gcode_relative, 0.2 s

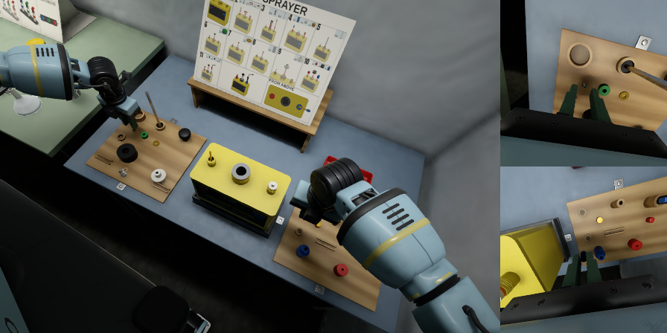R 483 -262 144, 0 0 -100, 8 -100 0, 12. L 510 378 44, -1 0 -100, 7 -100 0, 25. Base. Camera 222 -203 769, 43 19 -88, 49 -87 6

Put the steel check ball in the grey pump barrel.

T1 G91 G1 X-0.9 Y20.2 Z41.2 A0.0 B0.0 C0.0 S8.3
